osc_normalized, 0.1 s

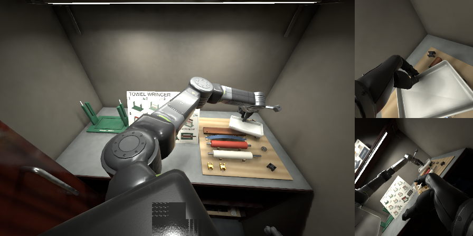R 197 -19 182, -28 96 6, 96 27 3, 96, tips 15 -12 123, 21 106 124, 4 106 125, -13 107 122, -28 104 102. L 655 382 87, 0 0 -100, -75 -66 0, 0, tips 15 -40 124, 24 -51 126, 6 -51 125, -10 -43 56, -22 -42 51. Base. Head 63 41. Camera 28 77 587, 34 67 -66, 89 -45 0

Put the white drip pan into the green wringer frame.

[0.004, -0.004, -0.001, 0.000, 0.000, 0.000, -1.00, 0.000, 0.000, 0.000, 0.000, 0.000, 0.000, 0.000, 0.000, 0.000, 0.000, 0.000, 0.000, 0.000, 0.000, 0.000, 0.004, -0.002, 0.047, 0.000, 0.000, 0.000, 1.00, 0.000, 0.000, 0.000, 0.000, 0.000, 0.000, 0.000, 0.000, 0.000, 0.000, 0.000, 0.000, 0.000, 0.000, 0.000, 0.000, 0.000, 0.000, 0.000, 0.000]
